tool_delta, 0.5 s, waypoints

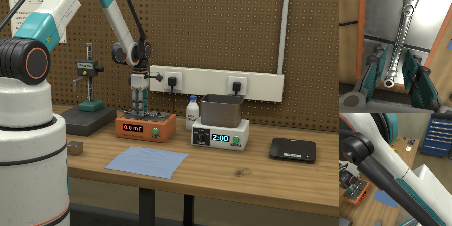R -116 507 1828, 0 100 0, -29 0 -96, 36. Camera 617, 1 27 96, 100 -2 0

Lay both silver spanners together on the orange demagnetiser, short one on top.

R500500466500500500527
